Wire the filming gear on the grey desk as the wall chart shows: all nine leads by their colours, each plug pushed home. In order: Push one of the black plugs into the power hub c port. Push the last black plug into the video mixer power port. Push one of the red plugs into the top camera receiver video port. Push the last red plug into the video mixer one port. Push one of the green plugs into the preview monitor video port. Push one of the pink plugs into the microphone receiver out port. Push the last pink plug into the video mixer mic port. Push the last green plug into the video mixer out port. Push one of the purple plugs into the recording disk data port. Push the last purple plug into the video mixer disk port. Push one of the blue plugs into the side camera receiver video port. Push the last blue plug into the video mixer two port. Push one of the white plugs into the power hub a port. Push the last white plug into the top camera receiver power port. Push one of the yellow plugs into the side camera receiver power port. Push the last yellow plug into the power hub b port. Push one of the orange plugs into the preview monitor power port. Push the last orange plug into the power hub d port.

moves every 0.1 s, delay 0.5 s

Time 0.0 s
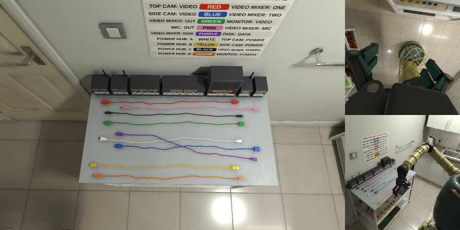C571 R427705216500600499598499481112e546634216

hold
B501500505
B505500518
B510500534
R498501501 B514501548
B516501559
R498500499 B518501564
B519501565
B517501561
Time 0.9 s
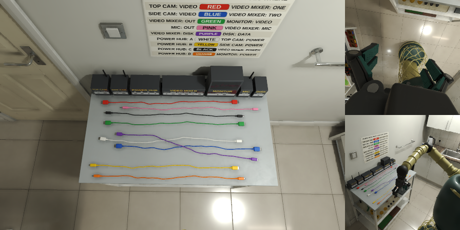C571 R418705215500600499599500489112e540634221

B514501552
B511501538
R501499499 B507500522
R502500501 B505500506
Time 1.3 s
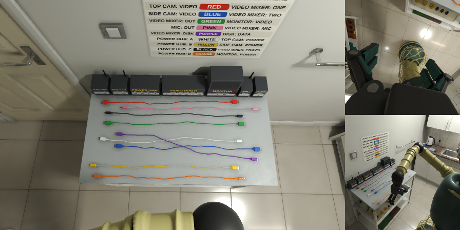C571 R396705208501600499600499508112e514634238

B512500496
B524500490
B537500484
B547499480
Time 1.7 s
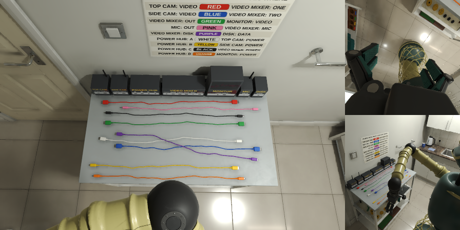C571 R385705203501600499598499518112e497634246

B553499477
R502499500 B556499477
B556499478
B552499480
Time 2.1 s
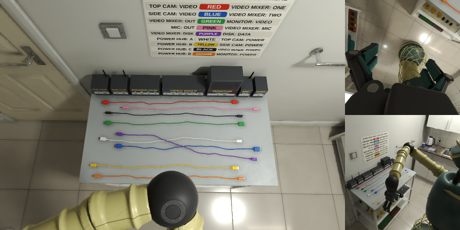C571 R387705215501600500599499515112e499634256

B545499482
R499499498 B534499486
B521500493
hold
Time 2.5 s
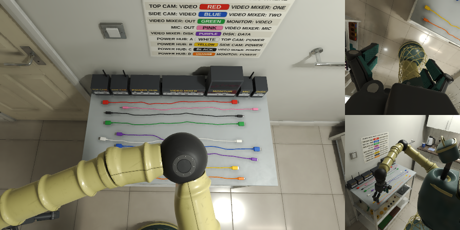C571 R391705246500600499600500508112e506634278

hold
hold
hold
hold
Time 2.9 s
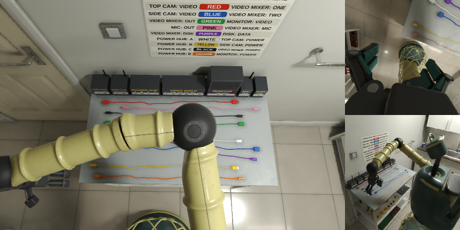C571 R394706265500600499600500504112e510634292

hold
hold
hold
hold
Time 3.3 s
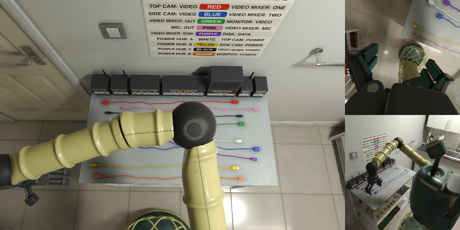C571 R394705265500600499600500504112e510634292

hold
R499500500
R498501503501500501500
R497501506502501503500
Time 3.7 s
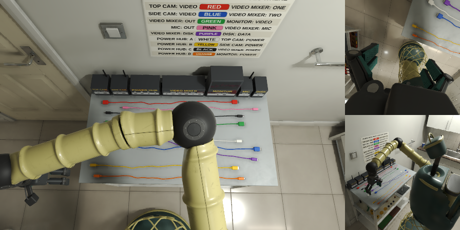C571 R394705265500600499600500504112e510634292

R495502508502502504500
R494502509502501504500
R492503512503501506500e504507504
R491503515504502507500e506508505
R490503518505503508500e506507504
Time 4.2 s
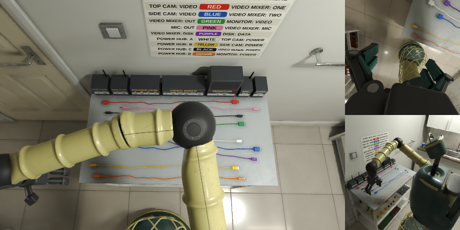C571 R393706266498600501600502504112e511634292

R488502520506503509500e507506504
R487502521506502511500e508508505
R486502523506502512500e510509505
R486501525507502512500e510510505
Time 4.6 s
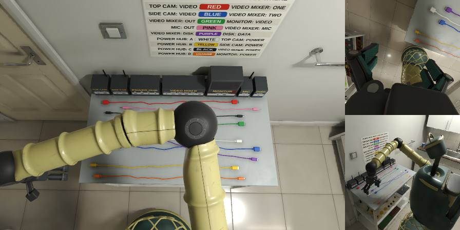C571 R390707271490599505600510501112e512636293

R485499526507502513500
R484498527507501515500
R484497528508500515500
R485495527508500516500e512515507
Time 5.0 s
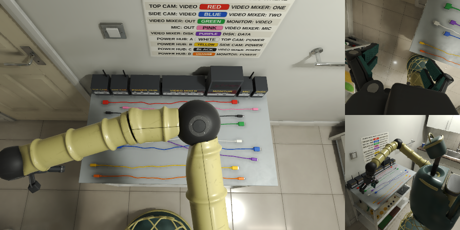C571 R385708280478597513597523499112e515640295

R485493526508500517500
R486493526509499517500
R487492524509497516500
R488491522509496516500e515516506
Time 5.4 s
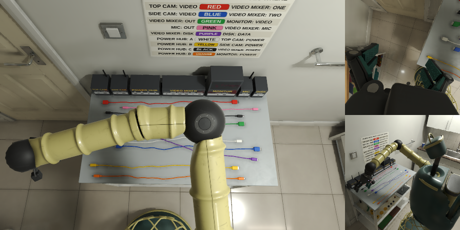C571 R378708291459588523591542500112e520644298

R490490520509495517500e516516505
R492490516509494517500e516518505
R494490513508493516500e516519505
R496491509508491515500e517520505
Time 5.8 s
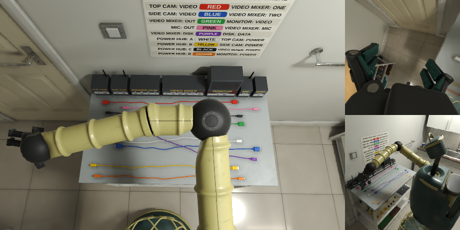C571 R370705304437570533576564509112e525651301

R497493505509490514500e516522505
R499490498509488514500e516521504
R499487490509486514500e515519503
R501484485509484512500e514516502
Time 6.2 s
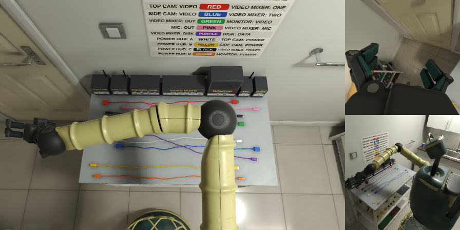C571 R367701311421551535560577522112e532658303

R500480481510481511500e512511501
R500477479511479510500e509509501
R503481477512479507500e508505500
R507488476513478504500
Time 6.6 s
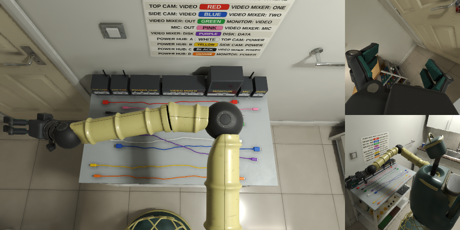C571 R365696312408529525538583541112e538665304

R511497476513478501500
R515504479513479498500e507503500
R518512482514480494500e507503500
R522519486514481491500e505503500
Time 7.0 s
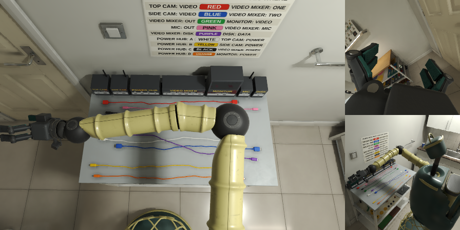C571 R366687302401511498507578563112e543668304

R524524491513483489500e507501499
R526527497513484487500e506500499
R528530502514486485500e506500499
R530531508514488484500e505499499
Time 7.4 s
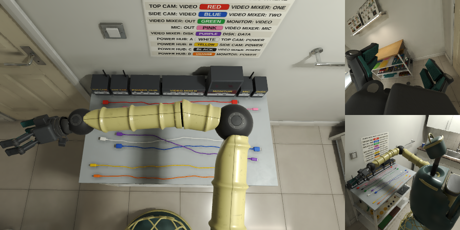C571 R371687294405515473489565575112e546669304

R532532513514490483500e505500499
R534531518513492482500e504499499
R534529521513494481500e504498499
R534526525513496481500e504498499
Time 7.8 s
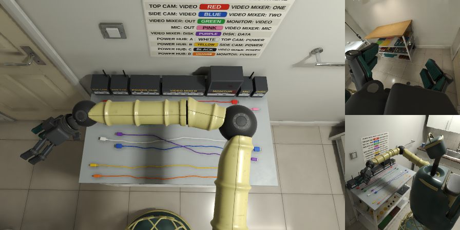C571 R382698290418537456479552583112e549670304

R535524527513498481500e504498499
R535521529512499481500e503498499
R534517529512500482500e503498499
R532513528511502483500e503498499
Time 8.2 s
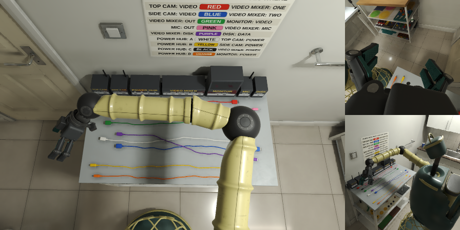C571 R399714298440568457478538590112e552671304

R531510528511502484500e502497499
R530508527510502485500e500499500
R528506525509503486500e500499500
R526504522508504487500e502497499
